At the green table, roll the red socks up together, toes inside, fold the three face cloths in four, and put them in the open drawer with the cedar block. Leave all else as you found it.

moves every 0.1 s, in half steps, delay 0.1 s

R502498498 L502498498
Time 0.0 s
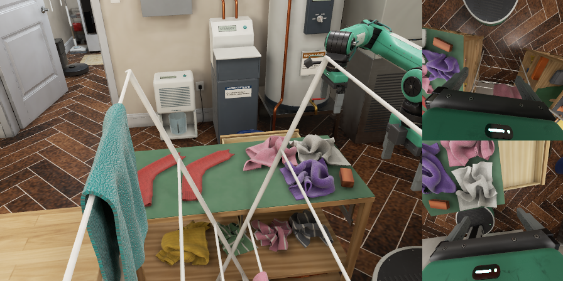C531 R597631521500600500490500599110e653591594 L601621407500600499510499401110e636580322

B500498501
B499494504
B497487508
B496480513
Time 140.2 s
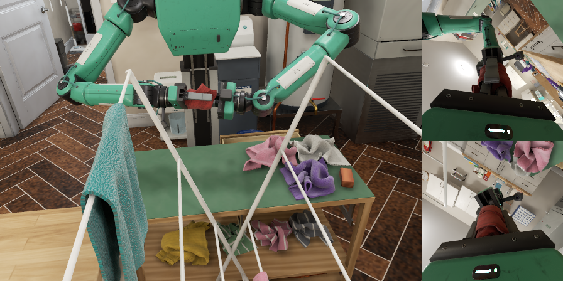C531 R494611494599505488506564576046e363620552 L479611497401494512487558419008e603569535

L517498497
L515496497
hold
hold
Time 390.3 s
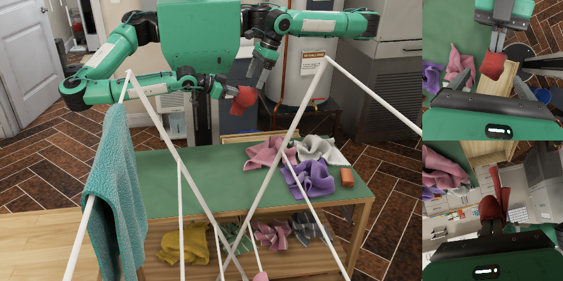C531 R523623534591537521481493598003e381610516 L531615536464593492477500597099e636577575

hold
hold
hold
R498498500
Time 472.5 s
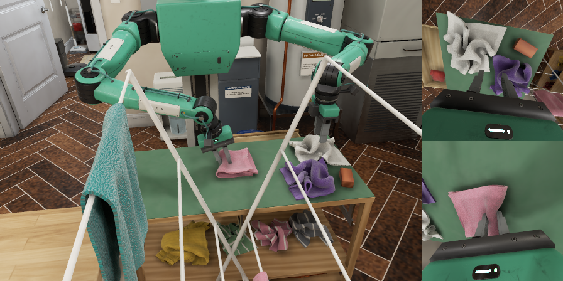C531 R505667487531595502405531492016e398599507 L581644485500600501509501400041e629596565

R502502502500500500492
hold
R501502504
R501502504500498500493
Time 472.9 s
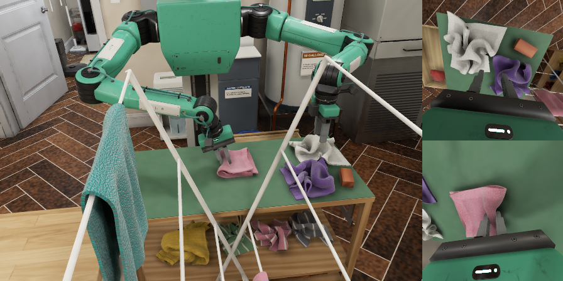C531 R506667487531595502405531492014e399599507 L581644485501600501509501400041e629596565

R501502504500498500493
R500502502500500500500
R500500502
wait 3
R503486505e505488497
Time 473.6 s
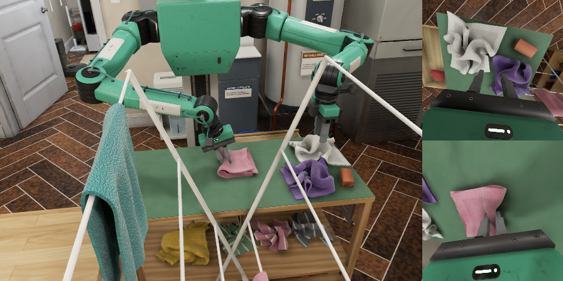C531 R506666487531595502405531492013e399599507 L581644485500600501509501400041e629596565

R505472505500500498500
R507466506
R505464505501500496500
R507464506
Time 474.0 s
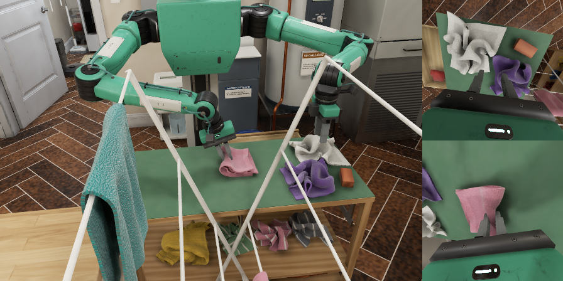C531 R507661488532595503406532492013e399595506 L581644485500600501509501400041e629596565

R507466506499500496500
R509466506
R509466508
R509464514501500496500
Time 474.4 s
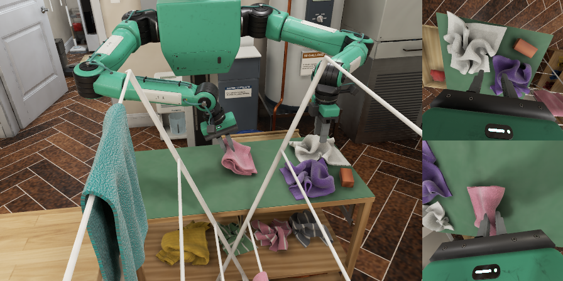C531 R509654489534594502406534492013e400592506 L581644485500600501509501400041e629596565

R510464522
R510462533e503480496
R512462543501498496500e503478496
R512464551
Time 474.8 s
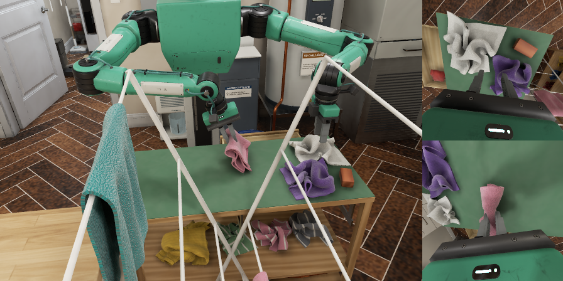C531 R512646494535593503407536492013e400588505 L581644485501600501509501400041e629596565

R513468556499500496500
R515476556
R515484556501500496500
R519492557
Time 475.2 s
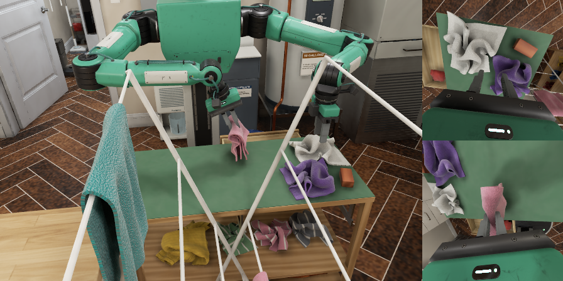C531 R515640506537593502408537492013e402586505 L581644485500600501509501400041e629596565

R520498559501500496500
R523502566
R526506571499500496500e531508496
R528508571499500496500e540504496
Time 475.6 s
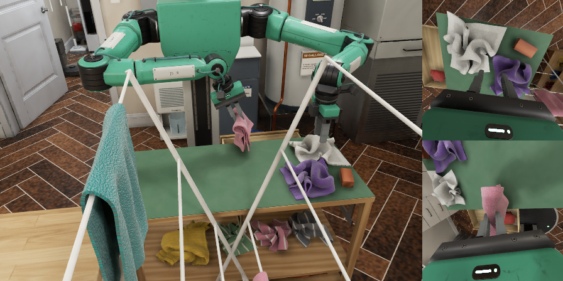C531 R520640519539592503408539492013e408588504 L581644485500600501509501400041e629596565

R530508574501498496500
R534508572501498496500
R535512570501500496500
R535514566499500496500
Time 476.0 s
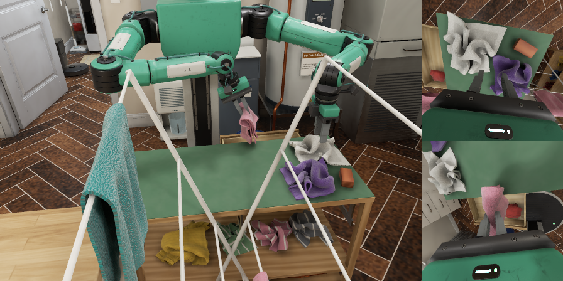C531 R528643535541591503409541492013e419590503 L581644485500600501509501400041e629596564

R536514563499500496500
R538514553
R538516545e554512507
R537518536
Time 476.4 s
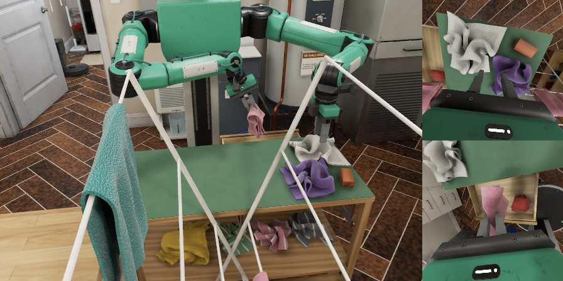C531 R536646547542591503410542492013e431594505 L581644485500600501509501400041e629596564

R538520532
R539524528
R541528527
R541534527
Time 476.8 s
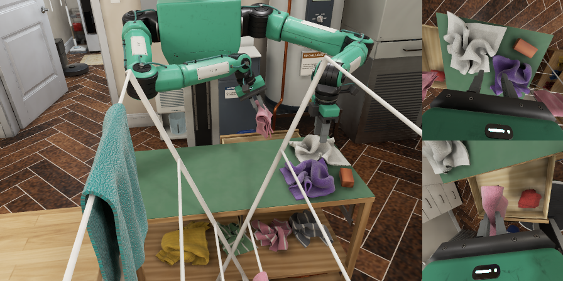C531 R545652554542591503410542492013e443599508 L581644485501600501509501400041e629596564

R541538527e545524518
R544540525e545524519
R545542521e544530523
R547546520e542532525
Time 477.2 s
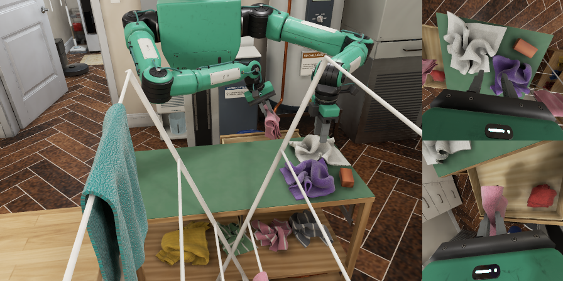C531 R555661560542591503410542493013e453604512 L581644485501600501509501400041e629596564

R545548518e541530527
R548550514e541530529
R545548509e537530528
R527530506e521518517
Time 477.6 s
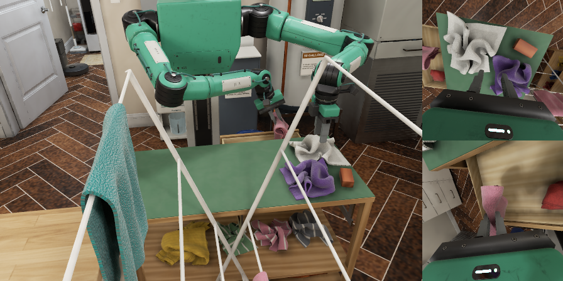C531 R566672563542591503409542493013e462611518 L581644485501600501509501400041e629596564

hold
hold
hold
hold
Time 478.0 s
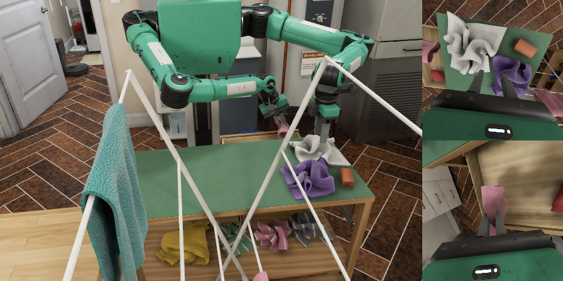C531 R568675563542591503410542493013e463611519 L580644485501600501509501400041e629596564

hold
hold
R500496502
hold
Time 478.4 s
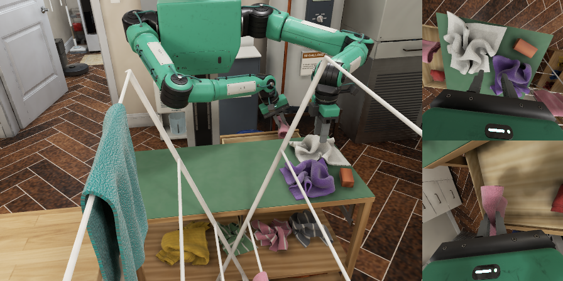C531 R568675563542591503410542493013e463611519 L581644485500600501509501400041e629596564

hold
R498498502
hold
hold
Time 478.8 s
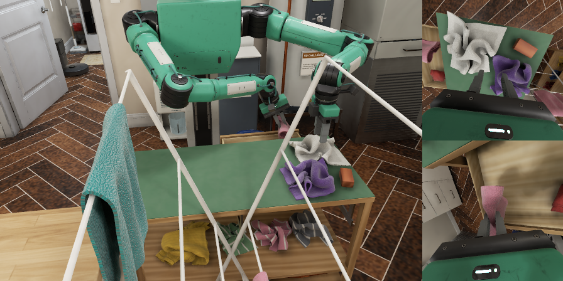C531 R569675563542591503410542493013e463611519 L581644485500600501509501400041e629596564

hold
hold
hold
hold
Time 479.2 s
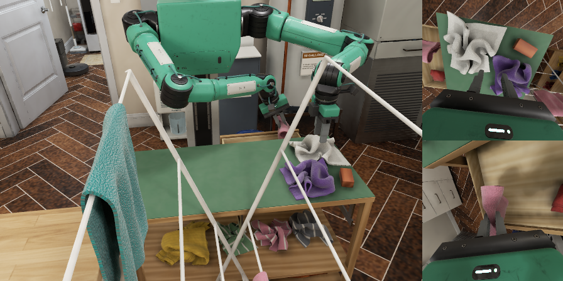C531 R569675563542591503410542493013e463611519 L581644485500600501509501400041e629596564

hold
hold
hold
hold
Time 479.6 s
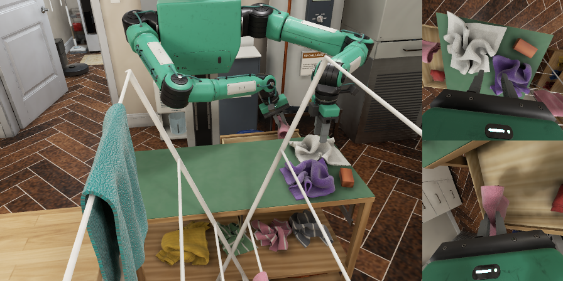C531 R568675563542591503410542493013e463611519 L581644485500600501509501400041e629596564

hold
hold
R499510504499498494500
R501524506500498492500
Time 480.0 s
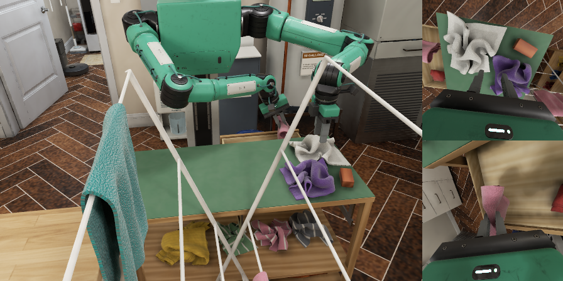C531 R569675563542590503410543492013e463612519 L581644485500600501509501400041e629596564

R503528507502500492500
R505528507502500492500
R507524506500500492500
R507520504500500492500
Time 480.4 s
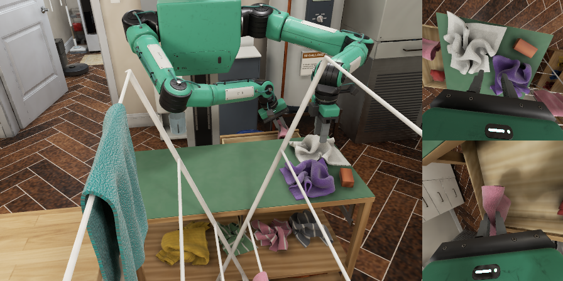C531 R570681564547588504412547492013e461618521 L581644485500600501509501400041e629596564

R509518504500500492500e499512506
R511516504500500490500
R516512503500500490500
R518510502500500490500
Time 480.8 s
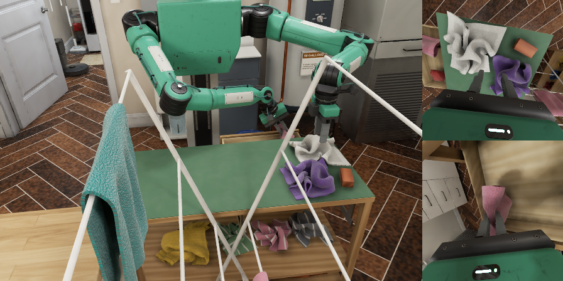C531 R572686565553585504415553493013e461621523 L581644485500600501509501400041e629596564

R522508504502498490500
R522510504502498492500
R518510504500500492500
R514510503500500492500
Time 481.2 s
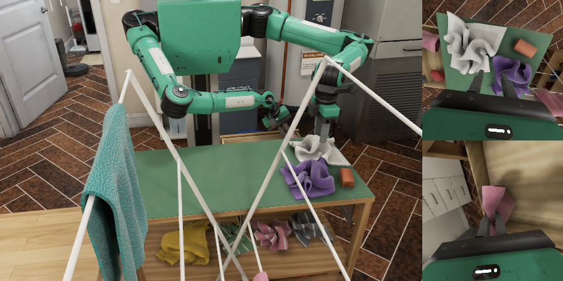C531 R577688565557582505419557493013e462625525 L581644485500600501509501400041e629596564

R512510502500500492500
R512512502499500494500
R507514504
R504514503501500496500
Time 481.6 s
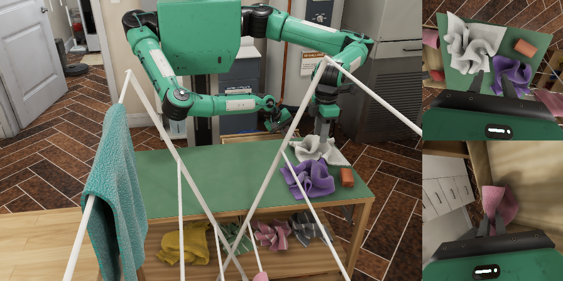C531 R580691565561579505421561493013e463628528 L581644485501600501509501400041e629596564

R498514502500500498500e500504502
R490518500
R485518501500500502500
R484520501499500504500
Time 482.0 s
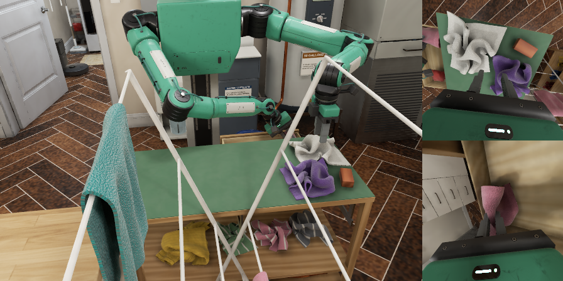C531 R580695565561579505421561493013e462630528 L581644485500600501509501400041e629596564

R482520500499500504500
R480520500499500506500
R480518498498500508500
R480518498498500510500e497506504
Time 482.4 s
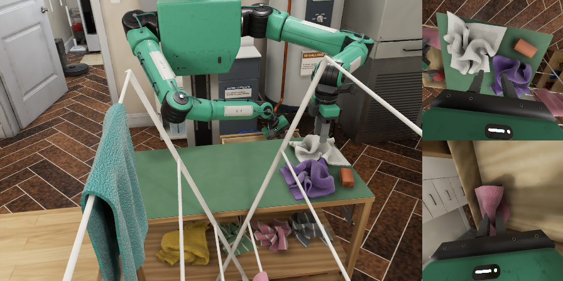C531 R576700565558582504419558493013e461631528 L581644485500600501509501400041e629596564

R480518500500500512500e496512507
R480516500500500512500e498512508
R482514500500500512500e503504505
R484514501498500512500
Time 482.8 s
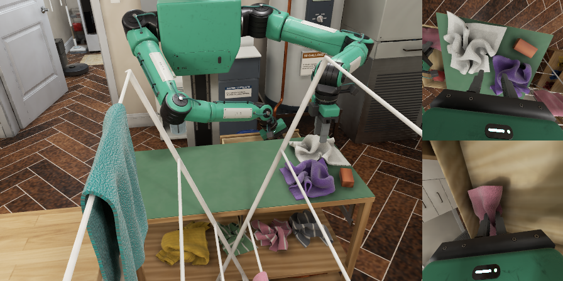C531 R572704564551586504414551493013e460633530 L581644485500600501509501400041e629596564

R485512501498500512500
R486508499498500512500
R490504500498498508500
R496500501
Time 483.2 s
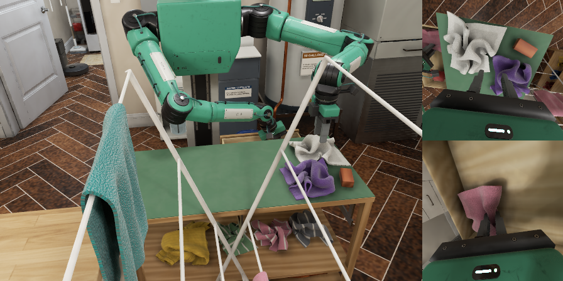C531 R569707564543590503410544492013e461632530 L581644485500600501509501400041e629596564

R498498502500500502500
hold
hold
R500486502501500496500
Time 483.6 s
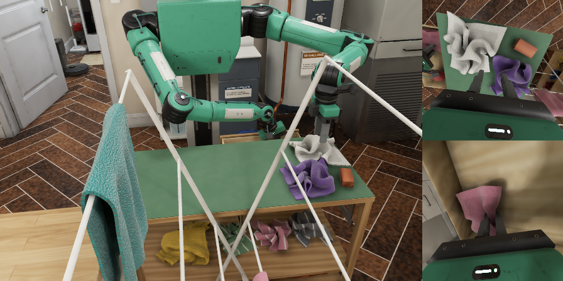C531 R569707564543590503410543492013e462632530 L581644485500600501509501400041e629596564

R500470502502500492500
R500464502500500490500
R502464502500500490500e488490487
R504464503500500490500e490490488
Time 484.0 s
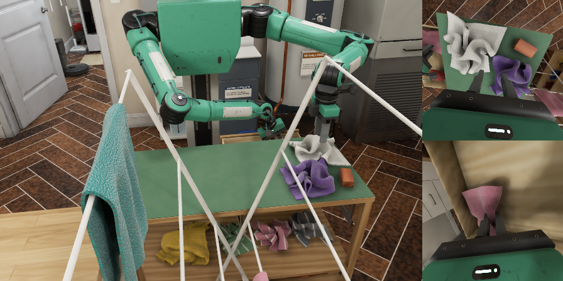C531 R569701564548588503413548493013e459631527 L581644485500600501509501400041e629596564

R504464503500498488500e488494489
R504464503500498488500e484498490
R502464500500500488500e486498491
R502466502500500488500e485498493
